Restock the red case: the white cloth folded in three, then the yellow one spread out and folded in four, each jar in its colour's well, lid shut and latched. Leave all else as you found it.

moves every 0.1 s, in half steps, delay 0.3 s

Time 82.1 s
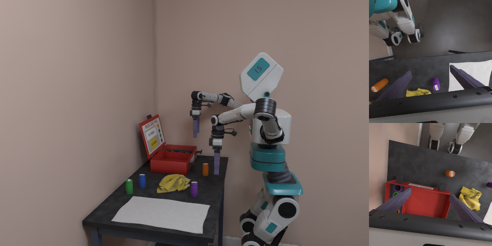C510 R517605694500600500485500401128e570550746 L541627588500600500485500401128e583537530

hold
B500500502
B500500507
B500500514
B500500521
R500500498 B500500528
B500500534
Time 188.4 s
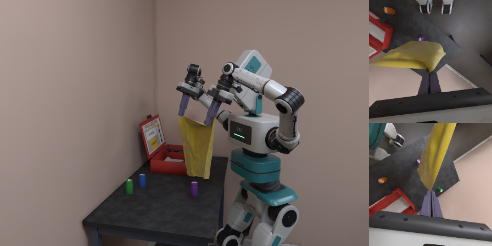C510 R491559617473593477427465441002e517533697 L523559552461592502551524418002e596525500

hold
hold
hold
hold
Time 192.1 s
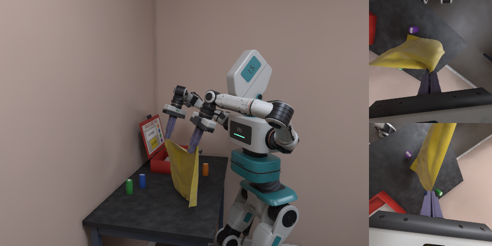C510 R469592605473594479427466441002e505546689 L500592541463593502552523417002e583540494

R438576473 L442576467496500504500
R440576473500502504500 L442574467
R438578475500502506500 L442574467496500504500
R438576473498500506500 L442576467496500504500
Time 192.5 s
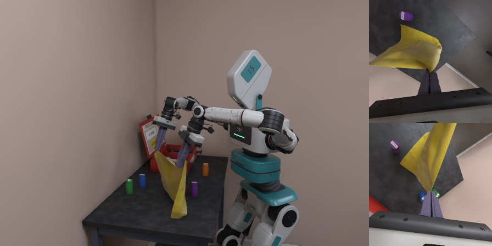C510 R456607598471593477428464441002e500552683 L487608535461592501551523417002e576547494

R440576473 L444576467e466536512
R440578475498500504500 L442574467496500504500
R438578475 L442574467
R438578475498502504500 L444576469496498504500
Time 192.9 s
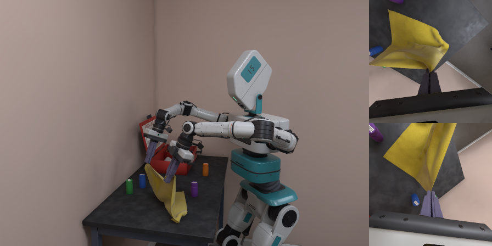C510 R443623592469592477428461442002e496560674 L474624529459591500551523417002e568556496

R440576475498502504500 L442574467496498504500
R440576475498500506500 L442574467496500504500
R440570475498500508500 L444568469496500506500
R442564477496502510500 L446560469494500510500
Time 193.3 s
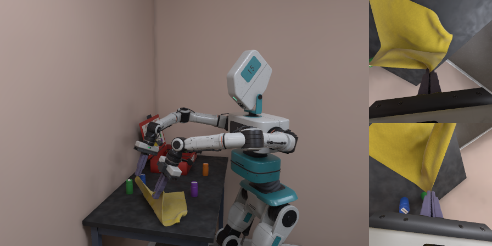C510 R431640586468592476429460442002e493571663 L462640523458591499551523417002e560567501

R446552479494502516500 L448548468490500516500
R448542480492500520500 L452538470488500518500
R456534484492500518500 L462532476490500518500
R466530488494502516500 L472526482492498516500
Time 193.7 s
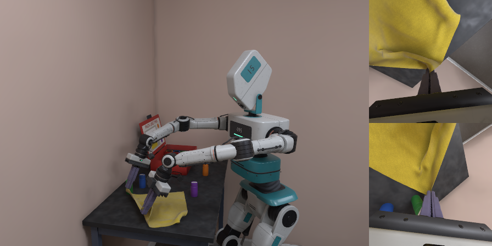C510 R419653580463589473431455444002e494581651 L450654517453588497549524416002e553578507

R480522496496502512500 L484520486494498510500
R490516500498500506510 L494514490494500504510
R494512504500500502506 L498508494496500502505
R496506504500502502514 L498502494498500500514
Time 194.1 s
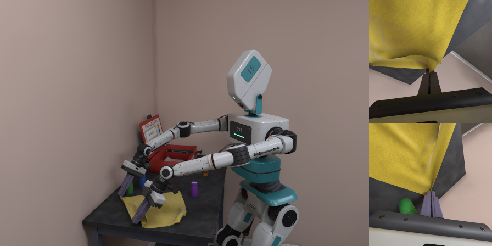C510 R411660576453583469437444446002e495587648 L442660513443582492547525415002e552583509

R496502500
R496498496500500500514 L496496500500500500524
R498496496 L494494500
R496494498500500500505 L494490498500500500526
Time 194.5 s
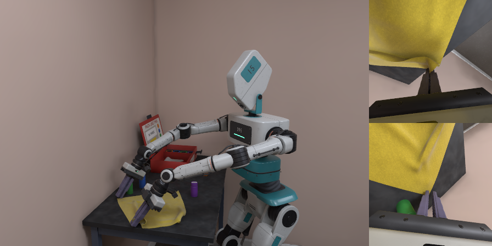C510 R410661576451582469438443447008e495588648 L442662512442581491547524415004e552584510

R494478498 L496476498
R500464500 L498460498500498500527
R512448506502502494500 L508448500502492498500
R524442516506504488506 L518446504504482492530
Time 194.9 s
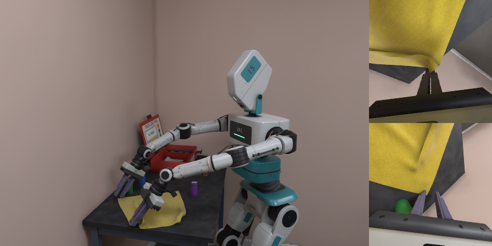C510 R409660576452582469438443447030e495587647 L441660511442581491547524415004e552583510

R550440524510508478500 L534454510508466486500
R572446535512512466505 L546462516514454480503
R590456545516514458500 L554468515516446476500
R600470549518516454504e502460506 L558470515516442476503e484464532
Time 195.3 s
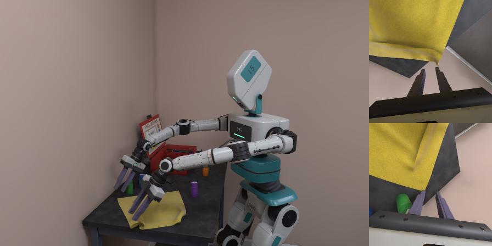C510 R413648578456585472433448446036e494578651 L443649512446583487556524421034e552574510

R600486547518516452500 L560474519518442476500
R592500543516514454500 L558478521520440478500
R568512529512510466500 L556488523524440482500
R540516520506506478500 L554494523526442484504
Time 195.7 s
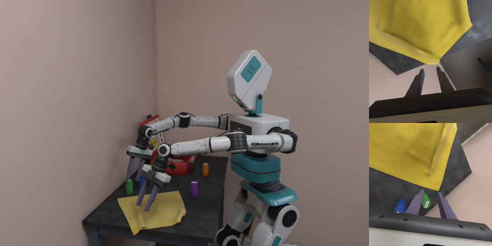C510 R433640588482597486416477451045e494569654 L455642515468593480586520453040e549567515

R520514508 L554500523528442488500
R506510502502502496500 L550504524528442490500
R502506500 L546504524526446490500
L540506522524452492500
